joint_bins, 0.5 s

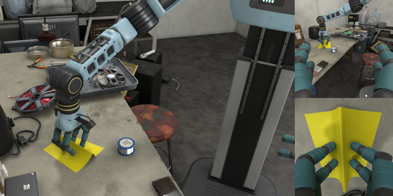R joints 38 40 -35 40 54 -71 -4, 499 -483 741, 0 0 -100, 99 -15 0, 23, tips 19 -21 132, 19 19 131, -19 19 132, -19 -19 131. L joints 29 33 -37 72 129 -86 -7, 443 81 960, -25 -97 -7, -97 25 0, 112, tips 19 66 131, 19 -66 131, -19 -66 131, -19 66 131. Torso joints 747. Camera 1060 -35 1353, -79 -31 -53, -39 92 6

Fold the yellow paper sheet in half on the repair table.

122 139 131 152 130 116 138 0 128 146 121 128 103 116 128 104 116 128 152 117 128 128 128 128 128 128 128 255 128 128 128 128 128 128 128 128 128 128 128 128 128
